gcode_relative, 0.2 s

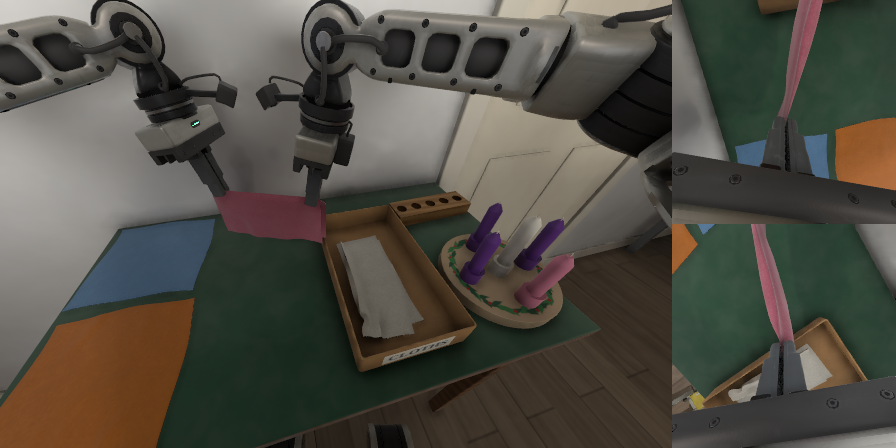R 438 40 892, 3 20 -98, 99 -14 0, 2. L 464 207 893, -3 -19 -98, -99 15 0, 2. Base. Head 0 41. Camera 124 0 1107, 75 0 -66, 0 -100 0

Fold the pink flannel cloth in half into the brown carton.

T1 G91 G1 X-17.5 Y-7.7 Z5.1 A0.1 B-0.3 C-6.6 S3.2
T2 G91 G1 X1.2 Y-11.9 Z4.9 A0.0 B0.0 C-6.4 S1.3
